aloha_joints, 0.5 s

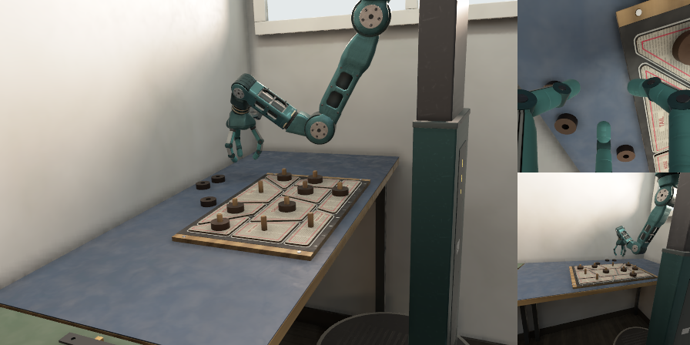R joints -18 20 108 -34 -102 -136, 494 67 915, 0 0 -100, -75 66 0, 62, tips 0 -39 152, 34 20 152, -34 20 152. Torso joints 689. Base. Camera -350 1371 1287, 50 -82 -27, -86 -50 -6
[-0.305, 0.349, 1.877, -0.599, -1.776, -2.372, 0.42, 0.000, -0.039, 0.152, 0.034, 0.020, 0.152, -0.034, 0.020, 0.152, 0.689, 0.000, 0.000, 0.000]

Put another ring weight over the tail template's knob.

[-0.279, 0.559, 1.345, -0.579, -1.501, -2.208, 0.42, 0.000, -0.039, 0.152, 0.034, 0.020, 0.152, -0.034, 0.020, 0.152, 0.689, 0.000, 0.000, -0.001]
